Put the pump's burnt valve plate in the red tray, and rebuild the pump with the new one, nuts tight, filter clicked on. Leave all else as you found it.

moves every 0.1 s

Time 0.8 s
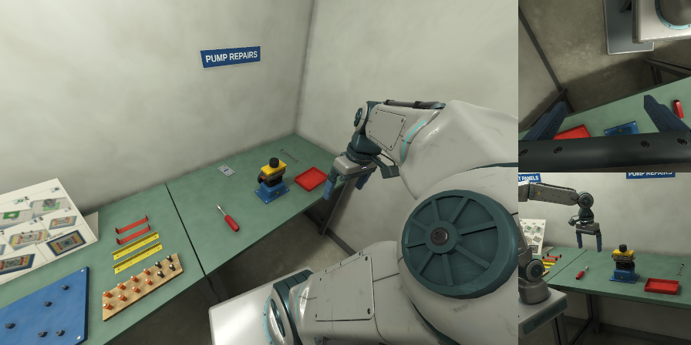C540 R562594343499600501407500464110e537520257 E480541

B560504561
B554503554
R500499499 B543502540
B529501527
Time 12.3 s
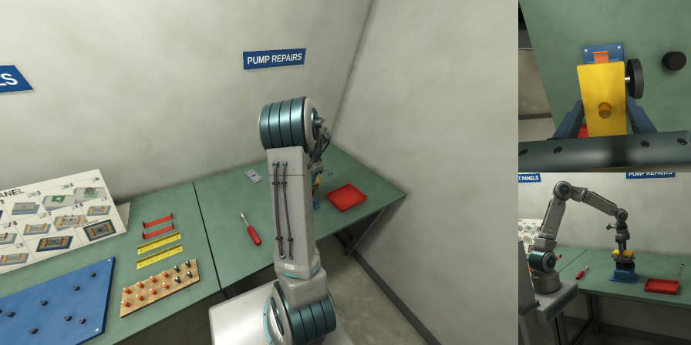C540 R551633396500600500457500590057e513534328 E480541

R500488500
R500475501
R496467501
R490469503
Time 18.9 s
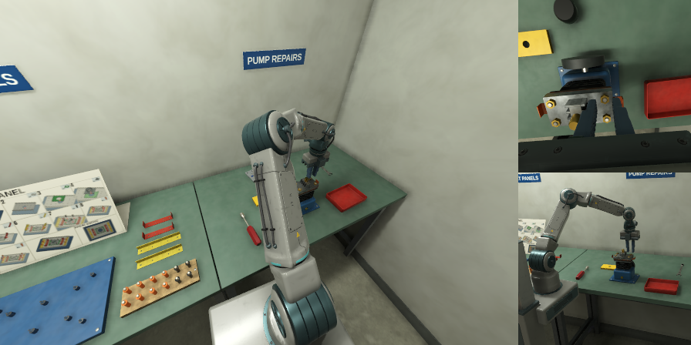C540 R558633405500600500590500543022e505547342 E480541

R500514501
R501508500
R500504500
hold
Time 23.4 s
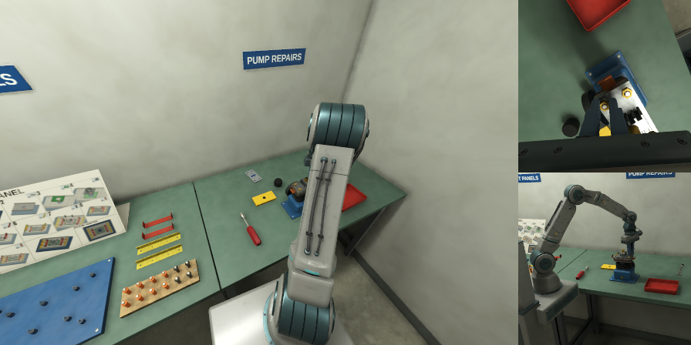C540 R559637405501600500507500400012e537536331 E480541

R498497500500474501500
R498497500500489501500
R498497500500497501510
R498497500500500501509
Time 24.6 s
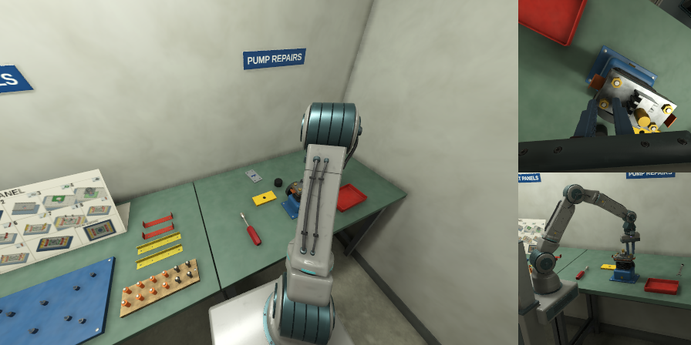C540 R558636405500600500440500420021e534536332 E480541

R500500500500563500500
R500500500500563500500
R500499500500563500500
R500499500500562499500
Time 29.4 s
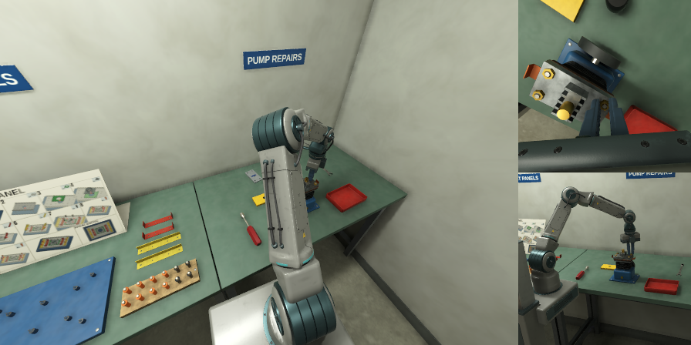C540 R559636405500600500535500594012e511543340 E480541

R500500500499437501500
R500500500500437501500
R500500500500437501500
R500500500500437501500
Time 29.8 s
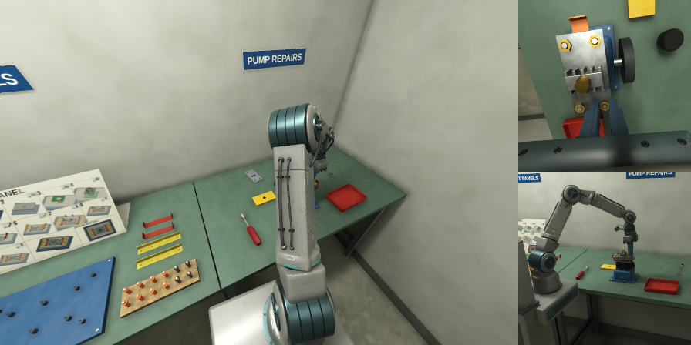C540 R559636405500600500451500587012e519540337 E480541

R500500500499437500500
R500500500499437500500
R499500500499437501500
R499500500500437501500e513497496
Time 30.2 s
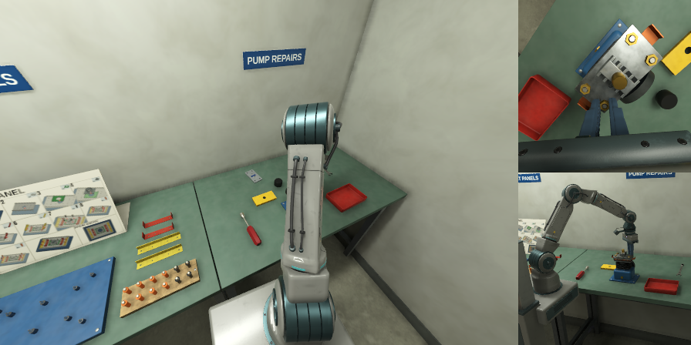C540 R559636405500600500402500517012e526537334 E480541

R499500500500437501500
R499500500500437501500
R499500500499437501500
R498500500499437501500
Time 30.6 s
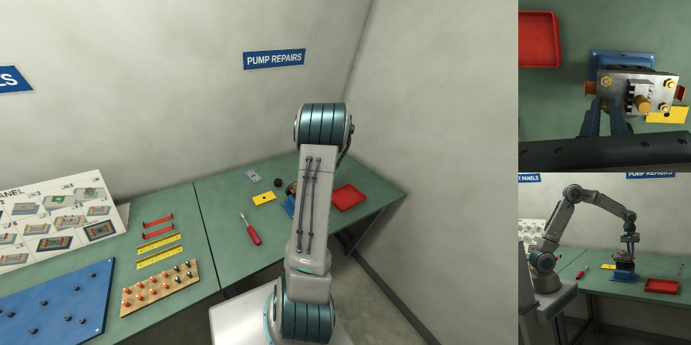C540 R559636405500600500424500435012e531537333 E480541

R498500500500438501500
R498500500500438501500
R498501500500439501500
R498501500500452501500
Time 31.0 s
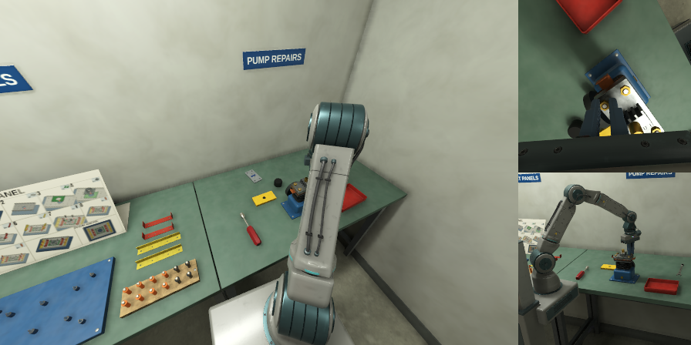C540 R559636405501600500499500400012e537536330 E480541

R498501499499475501500
R498501499499492501510
R498501499500499501509
hold
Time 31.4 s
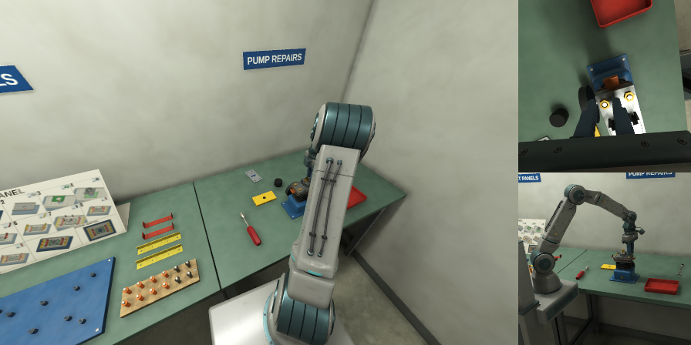C540 R558636405500600500522500403021e539536330 E480541

R500500500500501500500
R500500500499514500500
R500500500500537500500
R500500500500555499500
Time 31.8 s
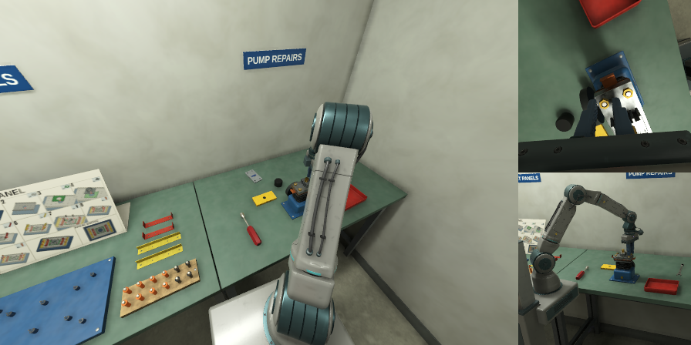C540 R558636405500600500500500400021e538536330 E480541

R500499500500562499500
R500500500500563500500
R501500500500563500500
R501500500500563500500
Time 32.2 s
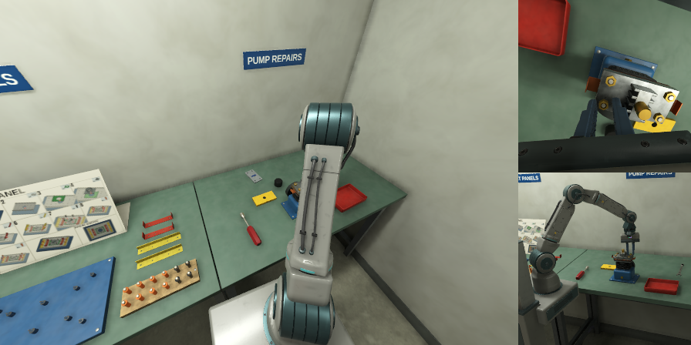C540 R558636405500600500424500435021e532536332 E480541

R500500501500563499500e481503506
R500500500500563499500
R499500500500562499500
R500500500501563500500
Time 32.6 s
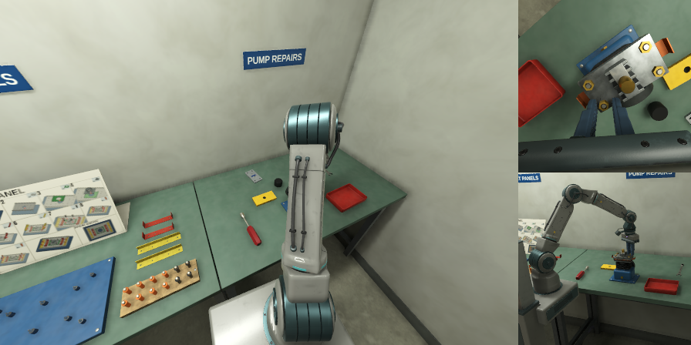C540 R558636405500600500401500517021e525538335 E480541

R501500500501563500500
R501499500500563500500
R500500500500563499500
R500500500500563499500
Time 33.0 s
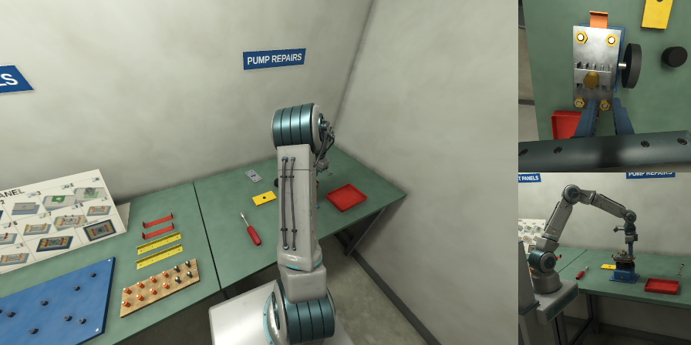C540 R558636405500600500450500587021e519540337 E480541

R500500500500563499500
R501500500500562500500e480510509
R500500500501562500500
R500500500501563499500
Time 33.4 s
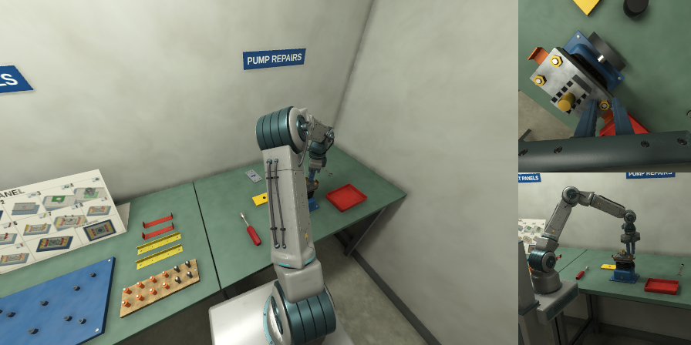C540 R558636405500600500534500594021e511543340 E480541

R500499500500563499500
R501500500500563499500
R500500500500563500500
R500500499501562500500
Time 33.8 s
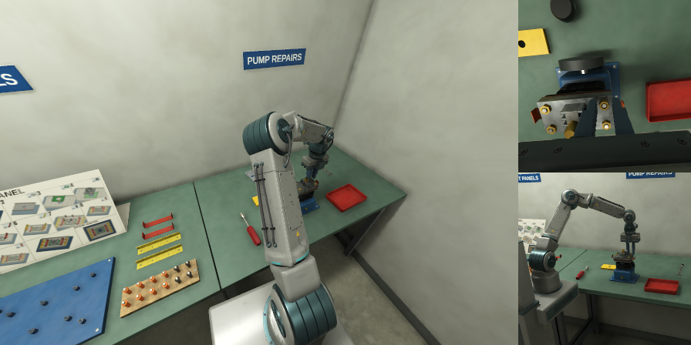C540 R559636405500600500594500534021e504548344 E480541

R500500500501561499500
R500500500500548499500
R500500501500525500500
R501500500500507500500
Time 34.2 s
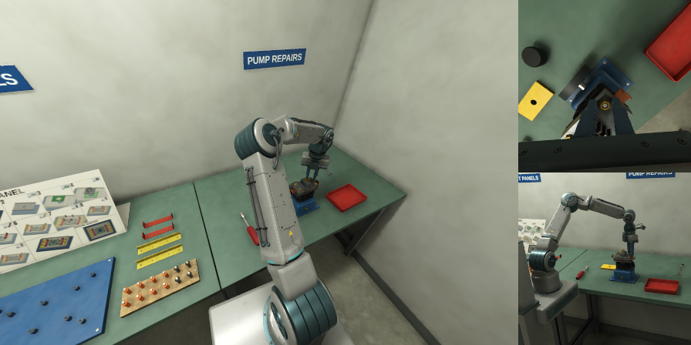C540 R559636405500600500595500470021e499553346 E480541

hold
R500500500
R499500500500500500479
R500500500
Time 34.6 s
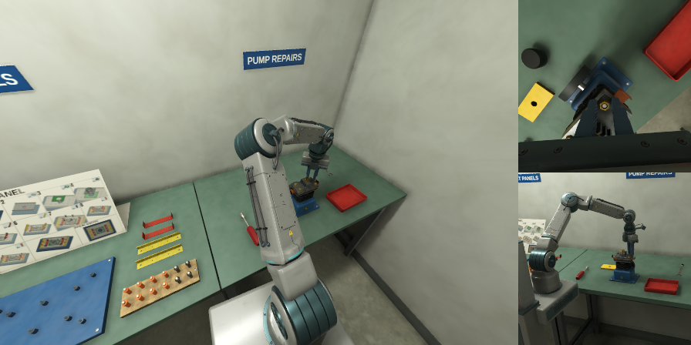C540 R559636405500600500595500470012e499553346 E480541

hold
hold
R500500500500496500500
R500500500500475500500e504495497
R500500500500453500500
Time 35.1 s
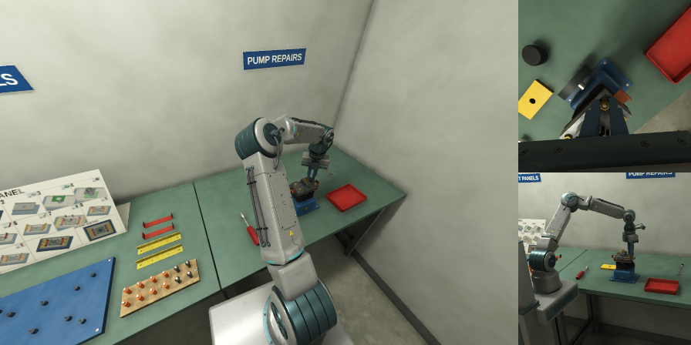C540 R559636405500600500598500482012e500552346 E480541

R500500499499440501500
R500500499499438501500
R500500499499437501500
R500500499499437501500
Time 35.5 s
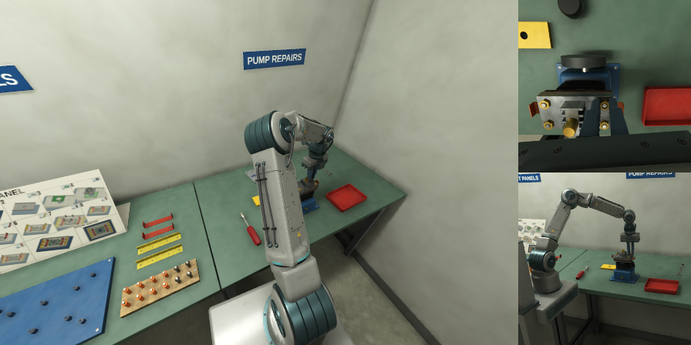C540 R559636405500600500579500562012e507546342 E480541

R500501500499437501500
R500501500499437501500e517491493
R500501500499437501500
R500501500499437501500
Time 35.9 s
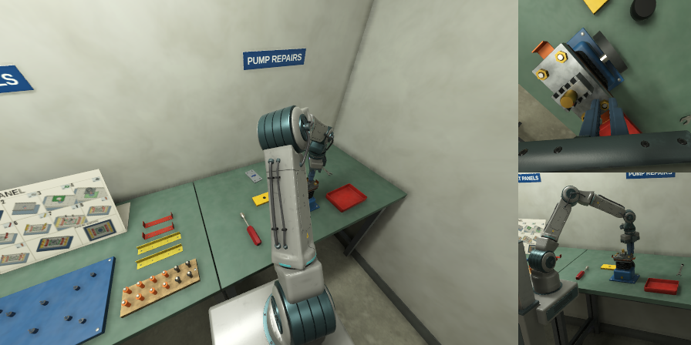C540 R559636405500600500503500600012e514542339 E480541

R500501500499437501500
R500501500499437501500
R500501500499438501500
R500501500500438501500
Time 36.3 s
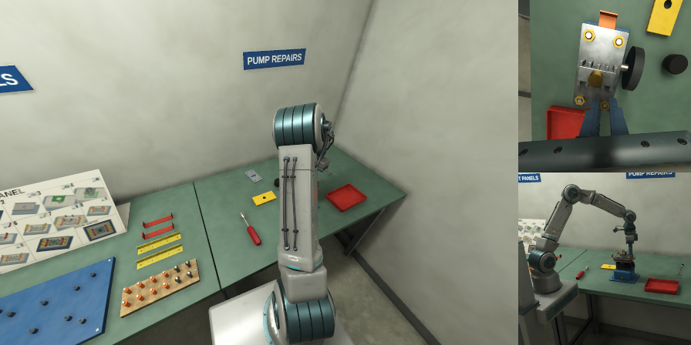C540 R559636405500600500425500566012e521539336 E480541

R499501500500437501500
R499501500499437501500
R499501500499437501500e513498496
R499501500499437501500
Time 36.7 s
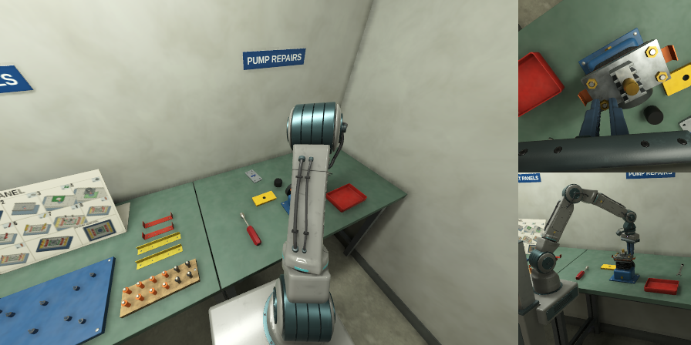C540 R559636405500600500401500485012e528537334 E480541

R499501500500437501500
R499501500500437501500
R498501500500437501500
R498501500499437501500
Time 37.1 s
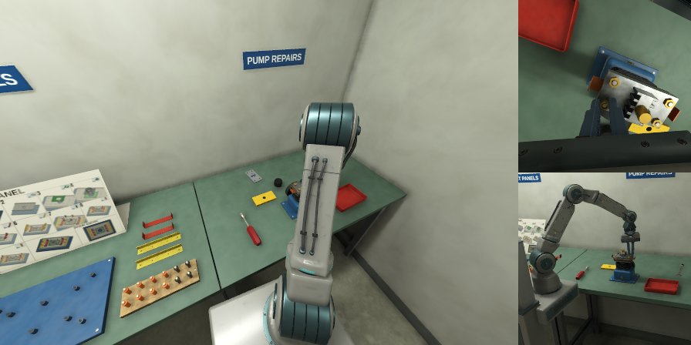C540 R559636405500600500448501414012e534536331 E480541

R498501500499439501500
R498501500499443501500
R498501500500463501500
R498501499500485501510
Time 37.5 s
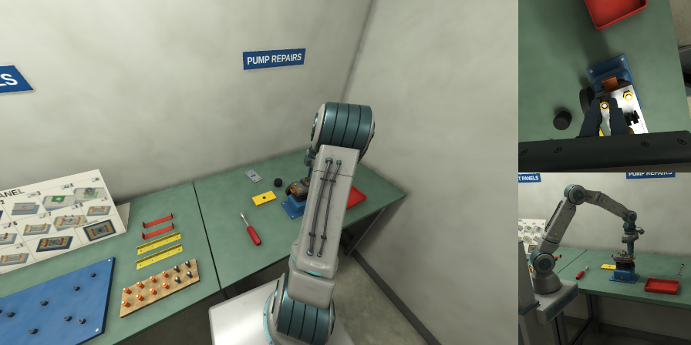C540 R559636405500600500520500402012e539536330 E480541

R498501499500498500509
hold
R500500500
R500500500500504501500
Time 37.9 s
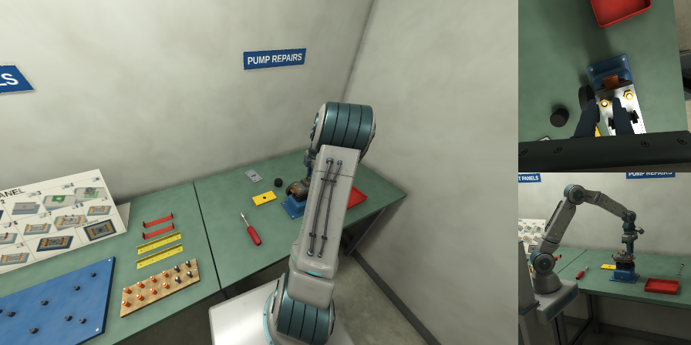C540 R558636405501600500522500402021e539536330 E480541

R500500500500524501500
R500500500500547500500
R500500500500560499500
R500500500500563499500
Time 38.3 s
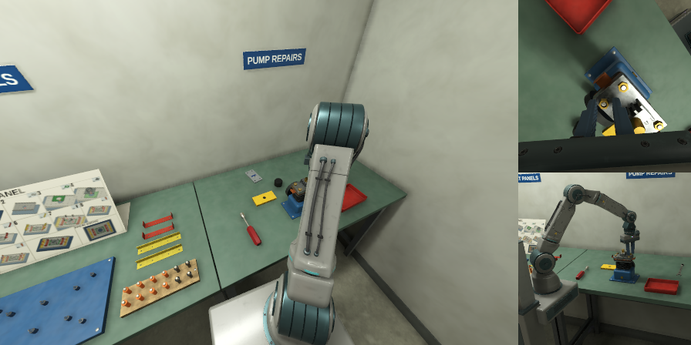C540 R558636405500600500469500405021e536536331 E480541

R501500500500563500500e482502507
R501500500500563500500
R500500500500563500500
R500500500500563499500
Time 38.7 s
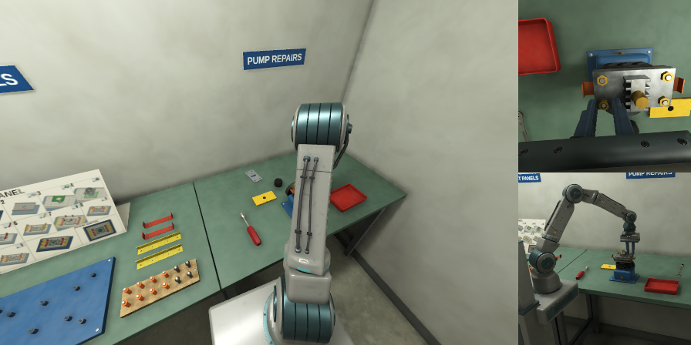C540 R559636405500600500407500463021e529537333 E480541

R500500500500563499500
R500500501500563500500
R500500500501563500500
R501500500501563499500
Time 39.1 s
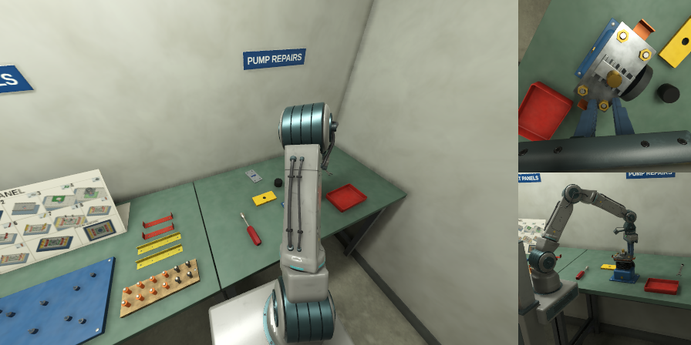C540 R559636405500600500412500548021e523538335 E480541

R500500500500563499500
R500500500500563500500
R500500500500562500500
R500500500500562500500
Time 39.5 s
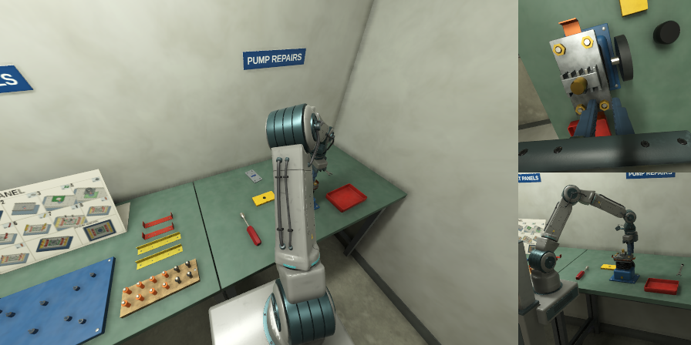C540 R559636405500600500480500598021e516541338 E480541

R500500500500563499500
R500500500501563499500e479511508
R500500500501563499500
R500500500501563499500
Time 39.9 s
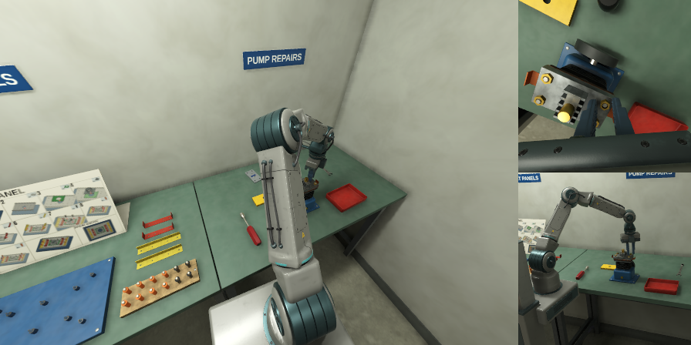C540 R559636405500600500563500578021e508545341 E480541

R500499500500563500500
R500500500500562500500
R500500500500561499500
R501500500500557499500
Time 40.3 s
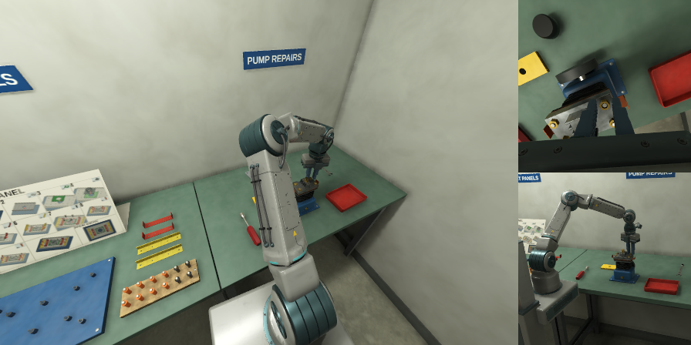C540 R558636405500600500600500502021e501550345 E480541

R500500500501537499500
R501500500500515500500
R500500500
R500500500500500500500
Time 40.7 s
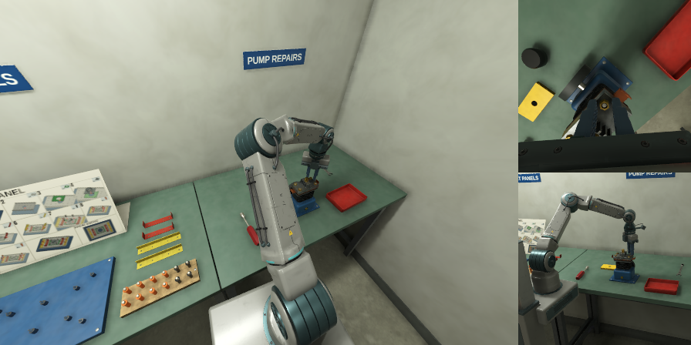C540 R559636405500600500595500470021e499553347 E480541

hold
hold
R501500500500500500479
hold
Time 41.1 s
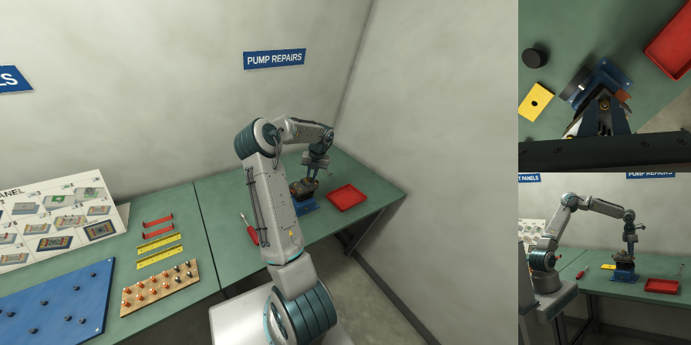C540 R558636405500600500595500470012e499553346 E480541

hold
hold
R500500500500487500500
R500500500500463500500e508492496
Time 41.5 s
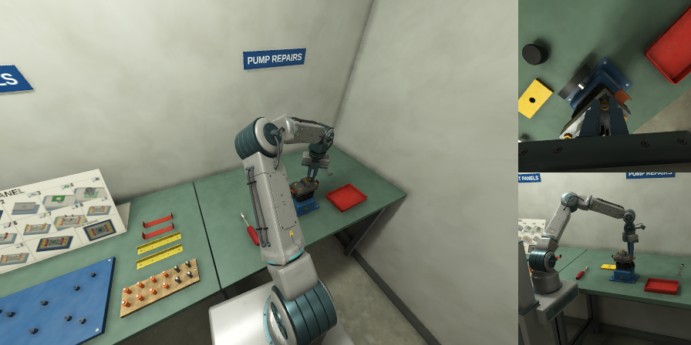C540 R559636405500600500598500481012e500552346 E480541

R500500500499445501500
R500500500499438501500
R500500500499437501500
R500500500500437501500
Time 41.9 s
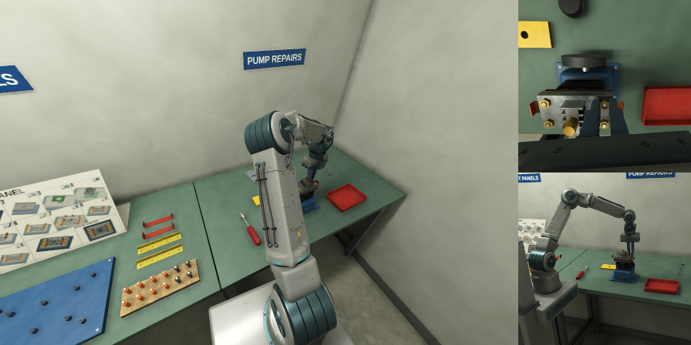C540 R559636405500600500579500562012e506547343 E480541

R500500500500437501500
R500501500500437501500
R500501500499437501500
R500501500499438501500e516492493
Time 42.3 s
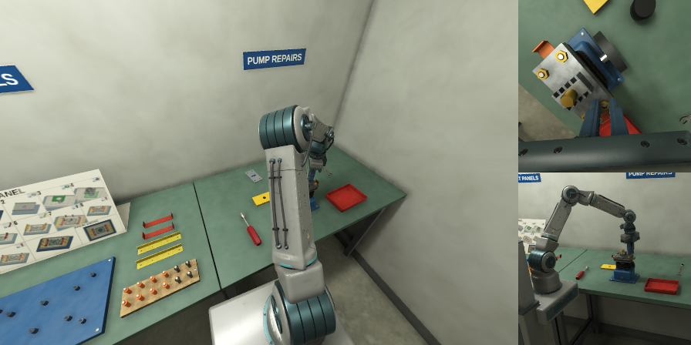C540 R559636405500600500503500600012e514542339 E480541

R500501500499438501500
R499501500499437501500
R499501500499437501500
R499501500499437501500
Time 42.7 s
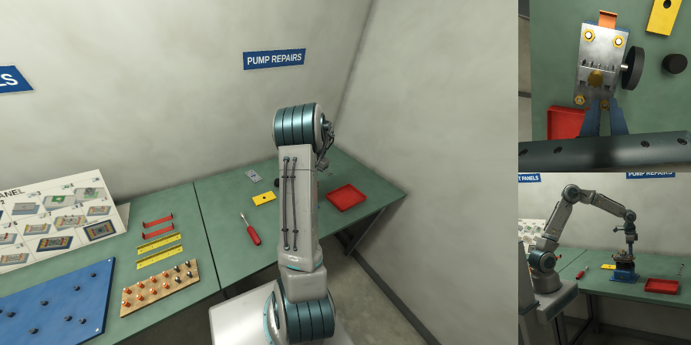C540 R559636405500600500425500566012e520539336 E480541

R499501500499437501500
R499501500499437501500
R499501500500437501500
R499501500500437501500
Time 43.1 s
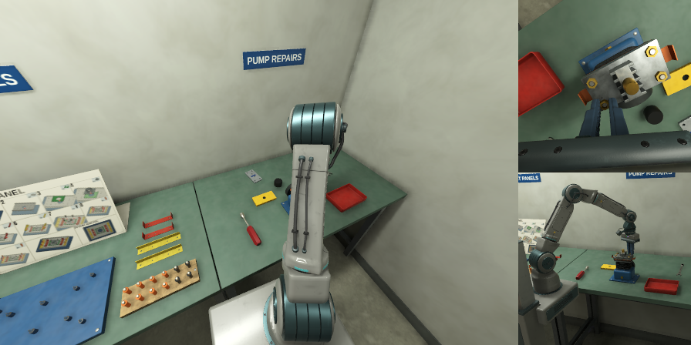C540 R559636405500600500401500485012e527537334 E480541

R499501500500439501500e512498496
R499501500499441501500
R499500500499454500500
R499499500500476500500
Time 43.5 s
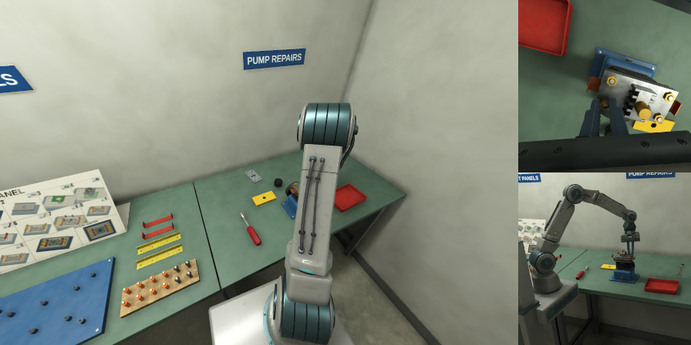C540 R558636405500600500436500423012e532536332 E480541

R499498500
hold
hold
hold
R500489501500502501500
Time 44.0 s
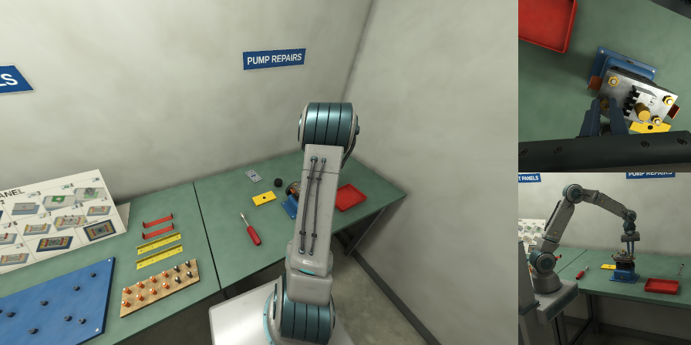C540 R559635405500600500437500422012e532536332 E480541

R502480505500505501500
R509480516500512500500
R517491529500519500500
R523505542500527500500
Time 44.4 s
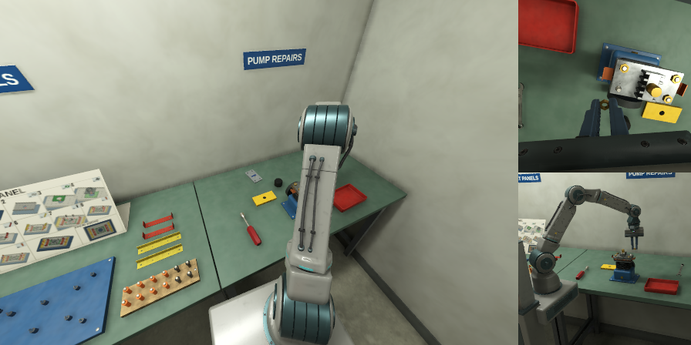C540 R563629413500600500424500435012e533538335 E480541

R527516546500533500500
R525528544500538499500
R522538538500541499500
R517548530501542499500
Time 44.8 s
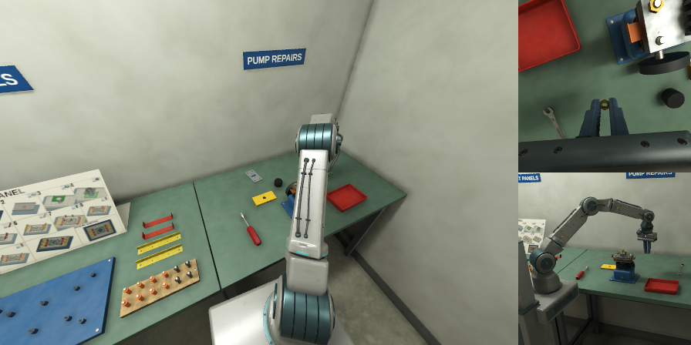C540 R572641430500600499401500483012e537556352 E480541

R513553522501541499500
R509557515501539499500
R506557511501537499500
R503553506501530500500
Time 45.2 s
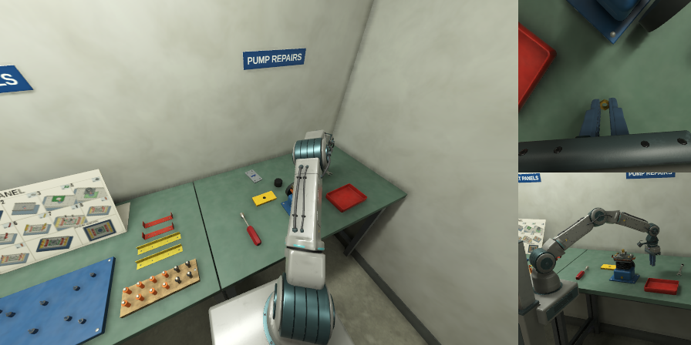C540 R575663436500600500407500536012e539573362 E480541

R502546503501523500500
R501534500501513500500
R500523500500506500500
R500511499
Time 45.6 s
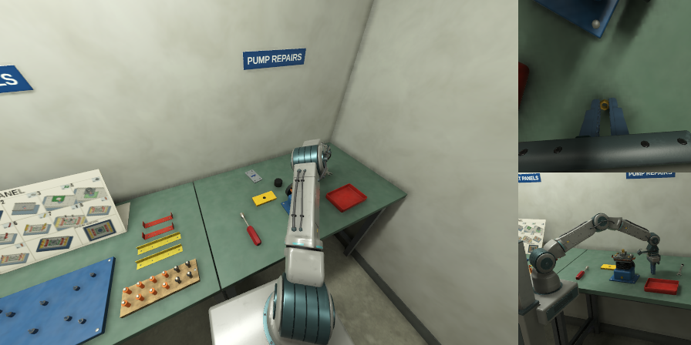C540 R576676437500600500414500551012e539581365 E480541

hold
hold
R500500500
R500500500500500500500
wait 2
R500500500500500500510
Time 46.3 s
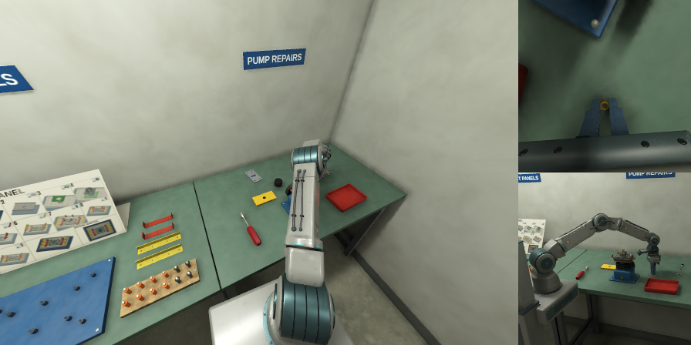C540 R576676437500600500414500552012e539582365 E480541

R500500500500500500509
hold
hold
R500496500
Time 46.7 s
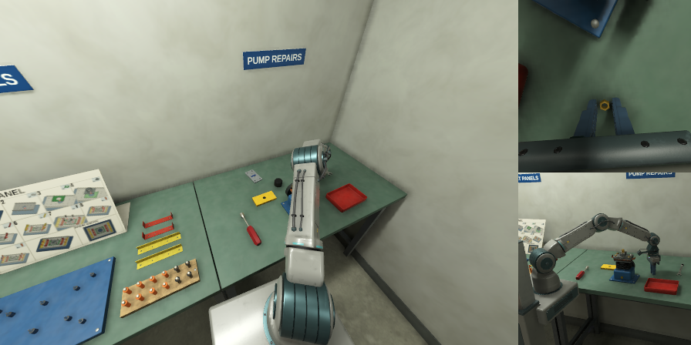C540 R576676437500600500414500552021e539582365 E480541

R500485500
R500470499
R499454498
R498445496
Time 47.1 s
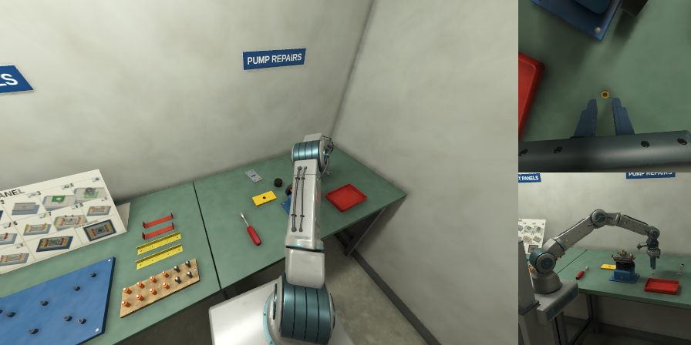C540 R575663436500600500414500551021e538576363 E480541

R496440495
R494440492500503500500
R492441489500511500500
R488443484500522500500
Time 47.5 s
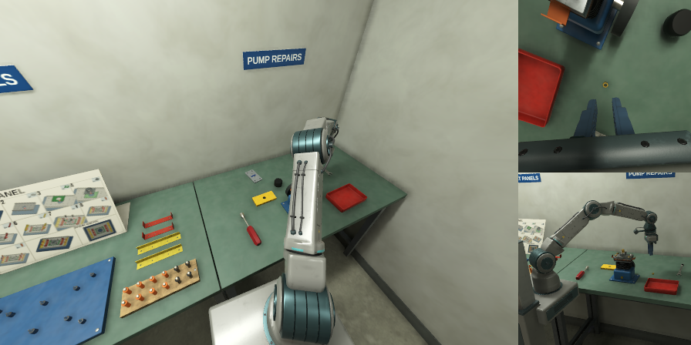C540 R573639432500600501420500560021e535562357 E480541

R485446478499534500500
R480451472499544500500
R476461465500549500500
R473472460500551499500e463466468
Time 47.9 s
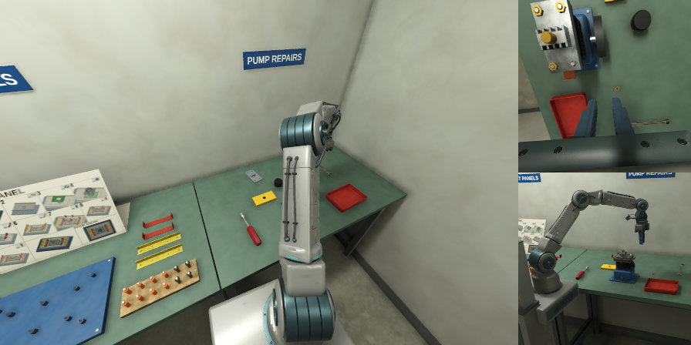C540 R565621420500600501468499595021e525548346 E480541

R471484457500552499500
R470492457500553500500
R470497455500553500500
R470502455500552500500
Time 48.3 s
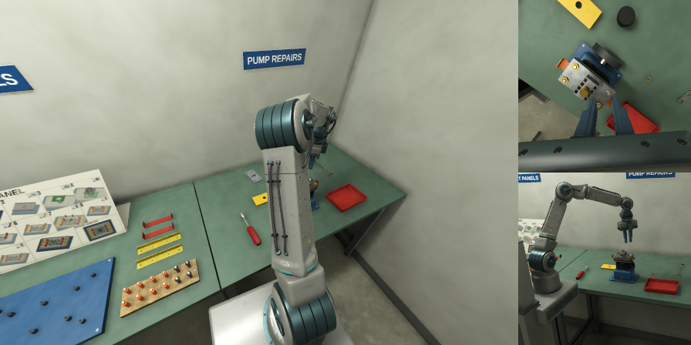C540 R553617402500600501540499592021e512536331 E480541

R469511456500549500500
R473522462500546500500
R482535473499540500500
R490540485499530500500
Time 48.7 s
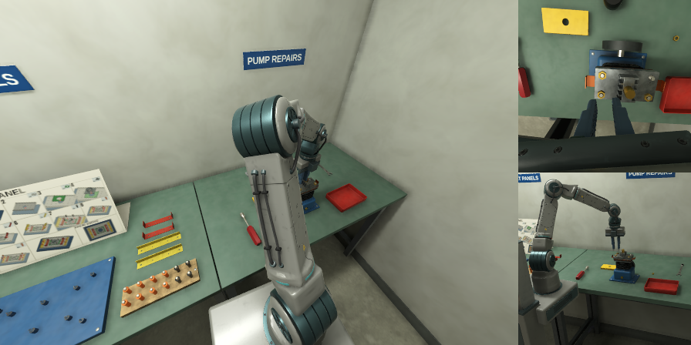C540 R544628389500600500585500552021e503531321 E480541

R497537494499517500500
R499525498
R501512500500501500500
hold
